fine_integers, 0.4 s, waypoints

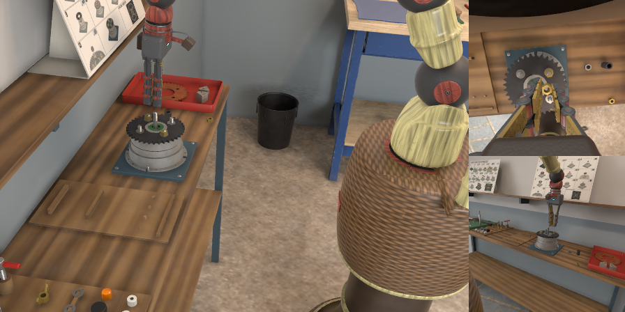R 698 -41 174, 8 -1 -100, -7 -100 1, 16. Base. Camera 373 1166 800, 7 -84 -54, -99 -12 6
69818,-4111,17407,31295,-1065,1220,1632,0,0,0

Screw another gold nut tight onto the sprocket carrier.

72272,1613,15519,31426,-147,1339,1060,-2,1,0
